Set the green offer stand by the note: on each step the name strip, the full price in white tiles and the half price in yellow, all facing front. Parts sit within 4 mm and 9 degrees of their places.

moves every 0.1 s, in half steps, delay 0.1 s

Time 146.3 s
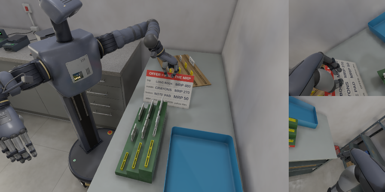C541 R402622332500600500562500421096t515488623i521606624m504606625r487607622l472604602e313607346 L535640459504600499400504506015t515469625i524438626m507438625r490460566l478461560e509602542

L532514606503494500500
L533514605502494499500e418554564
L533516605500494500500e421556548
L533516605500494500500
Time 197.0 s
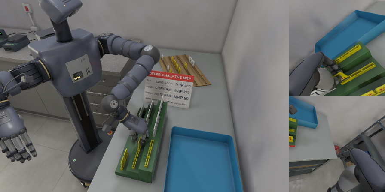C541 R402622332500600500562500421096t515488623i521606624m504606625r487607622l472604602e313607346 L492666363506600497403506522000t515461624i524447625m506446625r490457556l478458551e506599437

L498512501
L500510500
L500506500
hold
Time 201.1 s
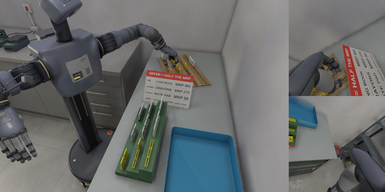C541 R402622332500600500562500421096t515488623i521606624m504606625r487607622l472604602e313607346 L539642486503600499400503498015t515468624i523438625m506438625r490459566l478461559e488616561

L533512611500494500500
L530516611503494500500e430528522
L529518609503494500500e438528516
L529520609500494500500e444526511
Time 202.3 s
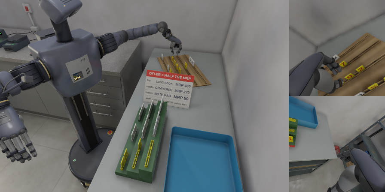C541 R402622332500600500562500421096t515488623i521606624m504606625r487607622l472604602e313607346 L557656556502600499401501485015t515468624i523438625m506438625r490459566l478461559e456629570

L514576567502494499500e499516496
L509578539e499516496
L504566515e498520494
L500538503e497512497
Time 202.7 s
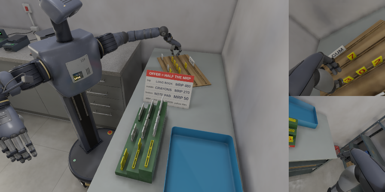C541 R402622332500600500562500421096t515488623i521606624m504606625r487607622l472604602e313607346 L560670571502600500402502482015t515468624i523438625m506438625r490459566l478461559e456632569

Le499506498
hold
hold
L503520497
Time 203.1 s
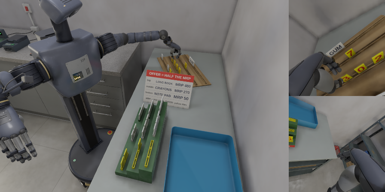C541 R402622332500600500562500421096t515488623i521606624m504606625r487607622l472604602e313607346 L560675572502600500402502482015t515468624i523438625m506438625r490459566l478461559e456634569

L506538498500500503500
L504542499
L502536499t500497500i500503500m500503500
L499524498t500496500i500504500m500504500
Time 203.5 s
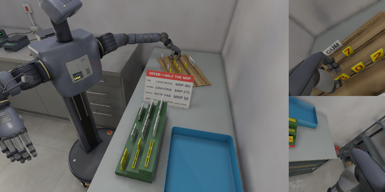C541 R402622332500600500562500421096t515488623i521606624m504606625r487607622l472604602e313607346 L561681571501600500402501482015t515468624i523438625m506438625r490459566l478461559e457634568

L497512500i500504500m500504500
Lt500496500i500505500m500504500
Li500505500m500504500
Lt500497500i500505500m500504500
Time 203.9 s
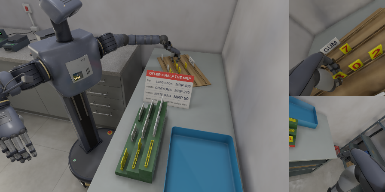C541 R402622332500600500562500421096t515488623i521606624m504606625r487607622l472604602e313607346 L561685571501600500402501482006t515464624i523443625m506443625r490459566l478461559e456635568

Lt500496500i500505500m500505500
L500496500t500501500i500501500m500502500
L500482500t501495498i499503499m500501499r500500499
L502460499t501488496i499505498m500503498r500500497l501500498
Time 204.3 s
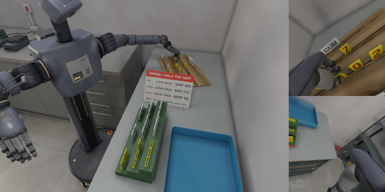C541 R402622332500600500562500421096t515488623i521606624m504606625r487607622l472604602e313607346 L561685571501600500402501482002t515463625i524447626m506446626r490459566l478461559e456635568

L500432494t502485495i499506497m499505497e501486504
L497408487500502500500r500500497l501499497e504484505
L492398472500504500500i498507497m499507496r500500497
L490402454500504500500m500507497r500500497l501500498
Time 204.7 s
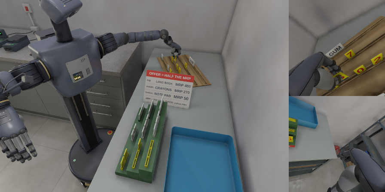C541 R402622332500600500562500421096t515488623i521606624m504606625r487607622l472604602e313607346 L561671570501600500402501482000t515461624i524447625m506446625r490460563l479460557e457632569

L485422429500506500500r500500497l500500498
L480442410500506500500e504492502
L476458400500504500500t501487495r500499497l500500498e507498499
L477466394500504500500e514496498
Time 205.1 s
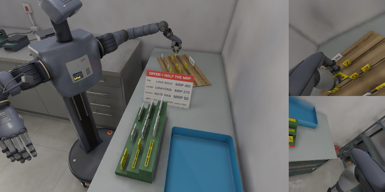C541 R402622332500600500562500421096t515488623i521606624m504606625r487607622l472604602e313607346 L557654556502600501401502486000t515461624i524447625m506447625r490460560l479460554e457628570

L475470393500506500500r500499498l500499498e520490499
L475472393497506500500e524490498
L474472394497506500500r500499498e535486495
L473474393e543484492
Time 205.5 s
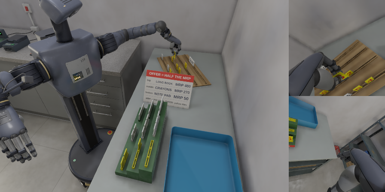C541 R402622332500600500562500421096t515488623i521606624m504606625r487607622l472604602e313607346 L552647534503600500401503489000t515461624i524447625m506447625r490459557l478459552e461627570

L473476393500504500500e552480490
L473476393500506500500e559476487
L473476393e567472483
L470476392498506501500e575468474
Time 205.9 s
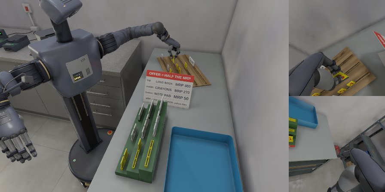C541 R402622332500600500562500421096t515488623i521606624m504606625r487607622l472604602e313607346 L546642511503600500400503493000t515461624i524447625m506447625r490458556l478459552e471623568

L470478392500506500500e581462466
L470480392500506500500
L470482392
L468484391498506501500
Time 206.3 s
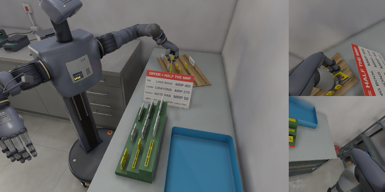C541 R402622332500600500562500421096t515488623i521606624m504606625r487607622l472604602e313607346 L540637488504600500400504497000t515461624i524447625m506447625r490458556l478459552e488615560

L468484391500506500500
L467484392500506500500
L467486392e576444407
L467488392500504500500e567442397
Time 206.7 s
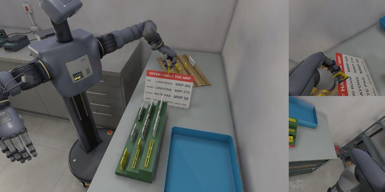C541 R402622332500600500562500421096t515488623i521606624m504606625r487607622l472604602e313607346 L533634465504600500400504500000t515461624i524447625m506447625r490458556l478459552e507603544

L465488393500506500500e557446390
L463490393500506500500e547452385
L463492393497506500500
L464494392
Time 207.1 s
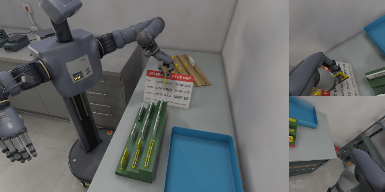C541 R402622332500600500562500421096t515488623i521606624m504606625r487607622l472604602e313607346 L525632442504600500400504504000t515461624i524447625m506447625r490458556l478459552e519592521

L463498393500506500500e513458379
L461498394500506500500e499448383
L460498393499506498500e489448387
L458500394e480454389
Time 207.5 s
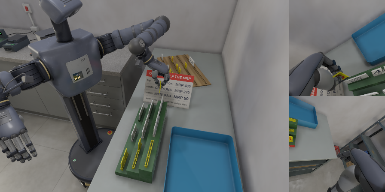C541 R402622332500600500562500421096t515488623i521606624m504606625r487607622l472604602e313607346 L517631419504600500400504507000t515461624i524447625m506447625r490458556l478459552e522583495

L459502396499504498500e476470390
L459504396499506498500e474488394
L458508394498506501500e469498395
L457510395498506501500
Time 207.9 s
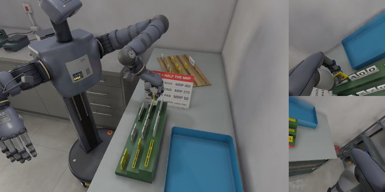C541 R402622332500600500562500421096t515488623i521606624m504606625r487607622l472604602e313607346 L508631396505600500401505511000t515461624i524447625m506447625r490458556l478459552e517576471

L455510397499506498500
L456510398499506498500
L456514398
L459524401499504498500e444518414
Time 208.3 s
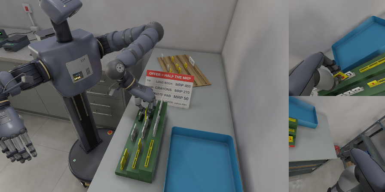C541 R402622332500600500562500421096t515488623i521606624m504606625r487607622l472604602e313607346 L499634374505600500401505515000t515461624i524447625m506447625r490458556l478459552e509578449

L465550415499506498500e452534428
L474576435499506498500e472568442
L484598459497506500500e495602460
L494604477497504500500e506614479
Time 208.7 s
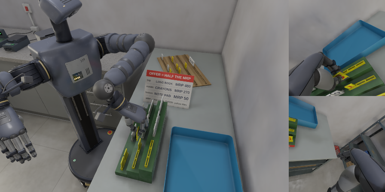C541 R402622332500600500562500421096t515488623i521606624m504606625r487607622l472604602e313607346 L491644356506600500402506518000t515461624i524447625m506447625r490458556l478459552e499586433

L498592491e505608488
L500570497499502498500t501487496m499507496r499499500l500499499e503576497
L498538501
L498514501
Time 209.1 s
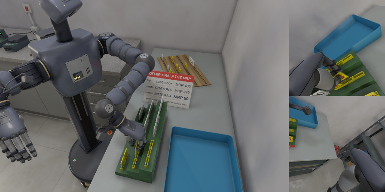C541 R402622332500600500562500421096t515488623i521606624m504606625r487607622l472604602e313607346 L490662352506600499402506520000t515461624i524447625m506447625r490458556l478459551e499607430

hold
hold
hold
hold
L501500502500502500500
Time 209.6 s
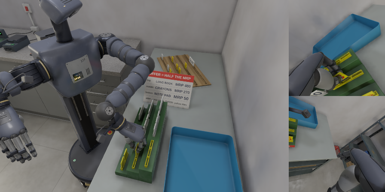C541 R402622332500600500562500421096t515488623i521606624m504606625r487607622l472604602e313607346 L490664352506600498402506521000t515461624i524447625m506447625r489457556l478458551e499608430

L501502502500506500500
L501506502498508501500
L500510500
L498512501
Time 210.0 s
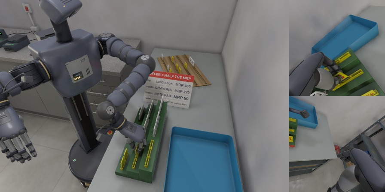C541 R402622332500600500562500421096t515488623i521606624m504606625r487607622l472604602e313607346 L490665352506600498403506524000t515461624i524447625m506447625r489457556l478458551e500608431

L498512501
L500510500
L500510500
L500510500
